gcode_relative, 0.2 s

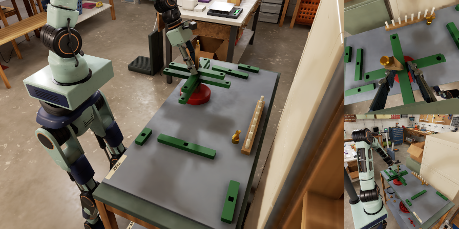R 427 294 161, 47 1 -88, 1 -100 0, 42. Base. Camera 745 -622 707, -32 70 -64, 91 41 -1

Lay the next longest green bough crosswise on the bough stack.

G91 G1 X-10.3 Y-1.5 Z16.8
